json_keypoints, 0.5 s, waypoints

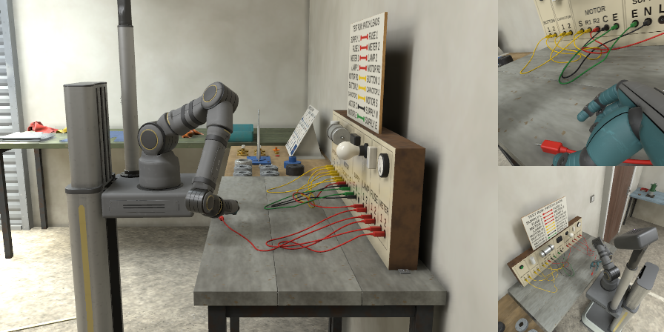R 269 -95 39, -22 82 -53, 97 26 0, 29, tips 12 11 104, 12 68 105, 5 36 62. Base. Camera 318 -1593 499, 2 98 -21, 100 -2 0
{"arm": {"points": [295.2, -193.3, 102.0, 245.1, -101.2, 38.6, 292.5, -88.5, 38.6], "thumb": [12.4, 10.6, 104.3], "index": [12.1, 68.2, 105.4], "middle": [5.4, 36.4, 62.4]}, "base": [0.0, 0.0, 0.000]}

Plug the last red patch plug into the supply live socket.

{"arm": {"points": [289.6, -176.4, 93.4, 245.2, -82.9, 29.7, 283.3, -73.0, 29.7], "thumb": [12.4, 16.1, 104.3], "index": [12.1, 62.7, 105.4], "middle": [5.4, 36.4, 62.2]}, "base": [0.0, 0.2, 0.000]}
